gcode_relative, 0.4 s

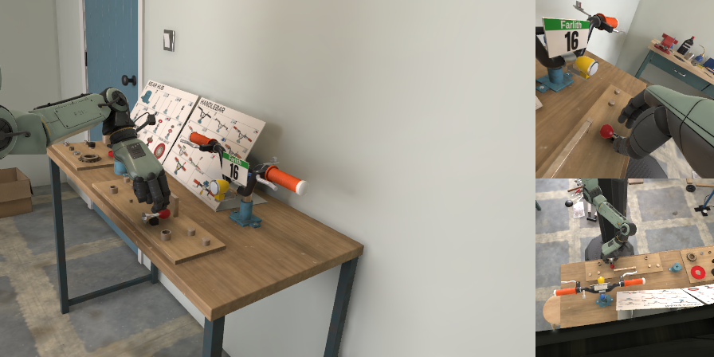R 344 234 76, 14 12 -98, 55 -84 -3, 31, tips 20 31 149, 31 81 150, 8 81 150, -13 48 80. Base. Camera 450 -727 498, 17 93 -33, 98 -15 11

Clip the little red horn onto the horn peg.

G91 G1 X1.0 Y0.4 Z-3.2 A-3.6 B4.8 C0.4 S30.4
